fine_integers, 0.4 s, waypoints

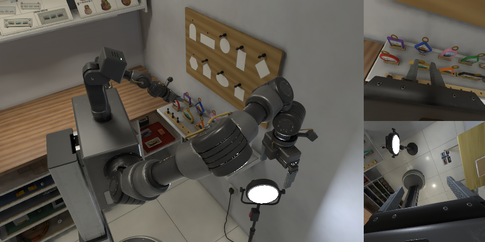R 501 -381 519, 0 0 -100, 0 -100 0, 110. L 535 533 195, 76 16 -64, 21 -98 1, 29. Base. Camera 30 -828 1209, 27 72 -63, 93 -37 -3
50118,-38127,51918,-31409,9,-1,11000,53493,53302,19459,-27528,-2923,-13010,2854,0,0,0

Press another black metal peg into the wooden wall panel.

50176,-38134,51896,-31407,9,4,11000,49673,52792,10766,-30155,-3066,-6614,2854,6,0,-2
